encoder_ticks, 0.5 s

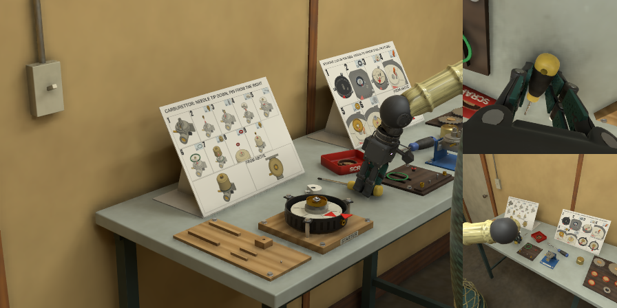R joints 133 70 24 123 -109 -50 55, 631 -427 25, 32 0 -95, 0 100 0, 32. Torso joints 655. Camera -315 1297 809, 60 -73 -34, -77 -63 -1
3559,2841,2326,3448,813,1477,2674,32,655

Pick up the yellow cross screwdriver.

3669,2826,2359,3424,1039,1325,2543,0,655
